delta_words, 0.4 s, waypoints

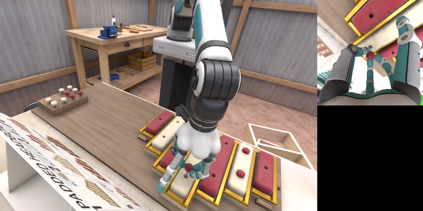R 115 366 277, 0 100 0, 84 0 -54, 20, tips 0 -18 146, 90 -29 145, 11 15 146, -11 14 146, -96 -32 142. Base. Camera 474, 5 54 84, 100 -9 0

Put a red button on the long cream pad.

R right 1 down 22 away 1 tipaway 0 close 15t500504498i500500500m497495498r503497499l500500500 B500500500
